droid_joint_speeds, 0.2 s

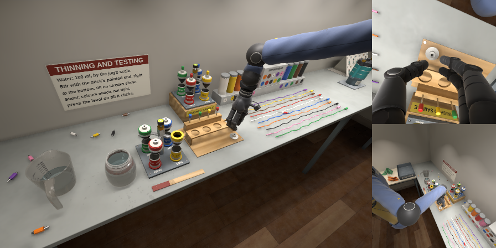R joints 104 77 -126 98 -67 -1 20, 609 -687 101, 1 0 -100, 1 100 0, 25, tips 0 -25 177, 15 23 178, -15 23 178. Torso joints 832. Base. Camera 280 45 695, 53 -57 -63, -69 -72 7

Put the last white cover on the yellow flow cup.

[-0.42, 0.02, 0.38, -0.08, 0.00, -0.06, -0.08, 0.84, 0.000, 0.000, 0.000, 0.000, 0.000, 0.000, 0.000, 0.000, 0.000, -0.007, 0.000, 0.000, 0.00]
